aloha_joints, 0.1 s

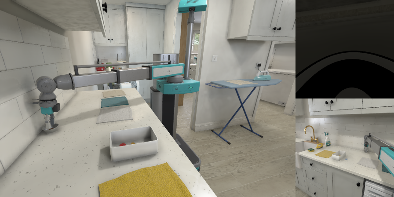R joints 64 226 211 -3 -84 30, 458 -844 945, 0 -12 -99, -100 5 -1, 30. Torso joints 639. Camera 1131 -535 1260, -92 24 -31, 26 97 -1
[1.110, 0.226, 0.211, -0.053, -1.466, 0.519, 0.43, 0.639]

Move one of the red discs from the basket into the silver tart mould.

[1.110, 0.226, 0.211, -0.053, -1.466, 0.519, 0.60, 0.639]
